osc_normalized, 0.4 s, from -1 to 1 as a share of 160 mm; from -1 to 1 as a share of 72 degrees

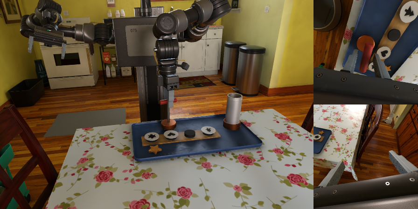R 499 -363 317, 79 21 -58, 46 -83 32, 110. L 572 138 122, 0 0 -100, 92 40 0, 38. Base. Camera 1356 174 458, -91 -10 -40, -9 100 -4

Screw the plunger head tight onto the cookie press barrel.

[0.000, 0.000, 0.000, 0.000, 0.000, 0.000, -1.00, -0.001, -0.003, -0.247, 0.000, 0.000, 0.000, 0.31, 0.000, 0.000, 0.000]
